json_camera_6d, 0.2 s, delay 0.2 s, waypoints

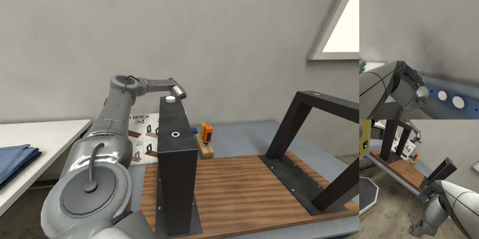R 522 323 -58, 0 86 50, -15 -50 85, 68, tips 12 8 134, 24 93 135, 7 93 135, -12 94 131. L -92 -16 886, -2 88 47, 83 28 -48, 24, tips 15 -27 134, 26 -67 135, 7 -67 135, -11 -47 60. Base. Head 45 30. Camera 1262, 0 -87 -50
{"right": {"position": [0.522, 0.323, -0.058], "rotation": [-0.988, 0.076, -0.133, -0.153, -0.498, 0.854], "gripper": 0.068, "thumb": [0.012, 0.008, 0.134], "index": [0.024, 0.093, 0.135], "middle": [0.007, 0.093, 0.135], "ring": [-0.012, 0.094, 0.131]}, "left": {"position": [-0.092, -0.016, 0.886], "rotation": [0.553, -0.383, 0.740, 0.833, 0.276, -0.480], "gripper": 0.024, "thumb": [0.015, -0.027, 0.134], "index": [0.026, -0.067, 0.135], "middle": [0.007, -0.067, 0.135], "ring": [-0.011, -0.047, 0.060]}, "base": [0.000, 0.000, 0.000], "head": [0.784, 0.523]}

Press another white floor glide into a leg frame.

{"right": {"position": [0.523, 0.323, -0.059], "rotation": [-0.988, 0.078, -0.133, -0.154, -0.501, 0.852], "gripper": 0.069, "thumb": [0.012, 0.009, 0.134], "index": [0.024, 0.092, 0.135], "middle": [0.007, 0.094, 0.135], "ring": [-0.012, 0.094, 0.131]}, "left": {"position": [-0.048, -0.075, 0.817], "rotation": [0.707, -0.314, 0.634, 0.707, 0.351, -0.614], "gripper": 0.010, "thumb": [0.016, -0.050, 0.128], "index": [0.024, -0.054, 0.132], "middle": [0.006, -0.057, 0.131], "ring": [-0.011, -0.046, 0.060]}, "base": [0.000, 0.000, 0.000], "head": [0.783, 0.523]}
